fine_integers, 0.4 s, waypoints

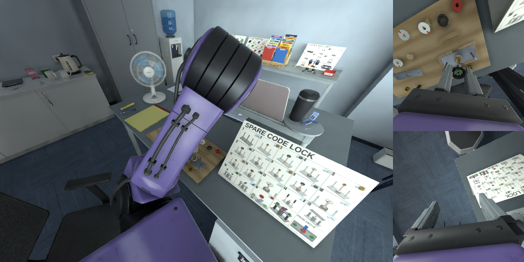R 461 -164 461, 0 0 -100, 0 100 0, 94. L 336 445 123, 0 0 -100, -38 -92 0, 30. Base. Head 56 42. Camera 97 70 627, 42 62 -67, 83 -56 0
46110,-16420,46143,8,31406,-5,9400,33607,44536,12306,-30805,6092,-19,3014,0,0,0,9784,7310

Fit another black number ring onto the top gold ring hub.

46106,-16454,46142,3,31405,0,9400,33606,44487,10175,-30770,6199,-4,2019,1,-2,-6,9779,7309
